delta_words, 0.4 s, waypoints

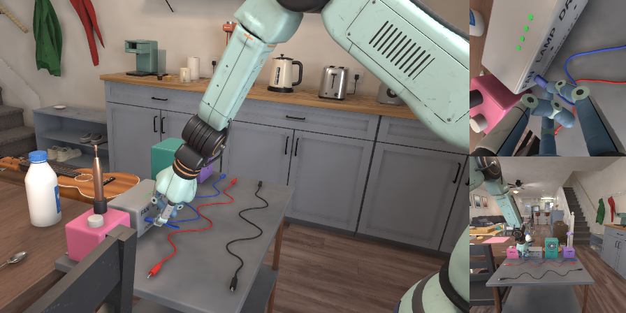R -155 419 717, -43 89 17, 83 47 -30, 13, tips 0 28 102, 6 3 145, -7 4 145. Base. Camera 471, 2 34 94, 100 -6 0

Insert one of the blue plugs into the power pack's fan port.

R left 1 away 1 tipaway 0 open 19t500500500i514508500m488507498 B500500500
